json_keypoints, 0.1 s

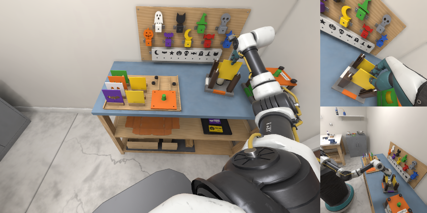R 461 -732 232, 9 -4 -100, 71 -70 9, 0, tips 15 40 123, 23 51 126, 7 52 124, -10 40 59, -21 38 54. Base. Head -29 49. Camera 77 -44 642, 55 -31 -77, -48 -88 1
{"arm": {"points": [450.8, -727.6, 351.9, 454.0, -725.5, 231.6, 468.2, -739.5, 233.4], "thumb": [14.8, 39.6, 123.2], "index": [22.5, 51.2, 125.6], "middle": [6.6, 51.6, 123.7], "ring": [-9.8, 39.6, 59.1], "little": [-20.6, 37.7, 53.8]}, "base": [0.0, 0.0, 0.000], "head": [-0.499, 0.851]}

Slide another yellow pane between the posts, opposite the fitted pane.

{"arm": {"points": [451.1, -727.6, 309.5, 454.3, -725.3, 189.1, 468.5, -739.3, 190.9], "thumb": [20.1, 71.7, 106.2], "index": [18.2, 31.6, 115.5], "middle": [4.7, 37.7, 115.6], "ring": [-10.1, 39.8, 59.3], "little": [-20.0, 37.5, 53.9]}, "head": [-0.500, 0.848]}
